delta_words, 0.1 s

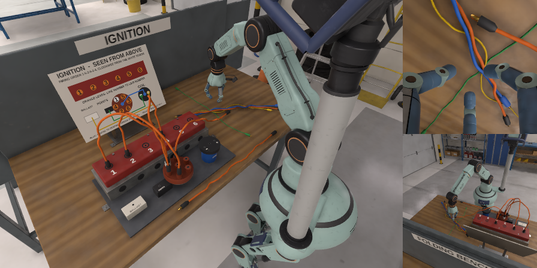R 86 693 1009, 3 100 3, -64 5 -76, 43, tips 0 -30 147, 26 15 146, -26 15 147. Base. Camera 1621, 0 69 72, 100 -1 0

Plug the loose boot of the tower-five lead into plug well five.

R right 3 up 3 near 3 tipaway 0 close 1t500500500i500500500m500500500 B465507500
